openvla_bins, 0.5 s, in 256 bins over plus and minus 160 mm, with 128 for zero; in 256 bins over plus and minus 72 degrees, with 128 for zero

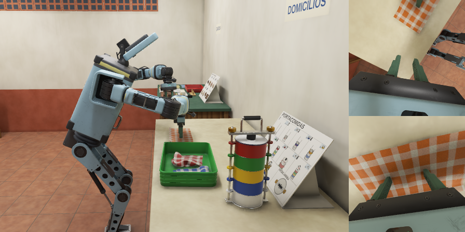R 40 116 1796, -1 97 25, 4 25 -97, 85. L -34 -117 2013, 10 100 1, -93 10 -34, 33. Base. Camera 580, 0 -97 -25

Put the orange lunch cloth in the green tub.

128 128 128 128 128 128 157 128 128 128 128 128 128 77 128 128 128
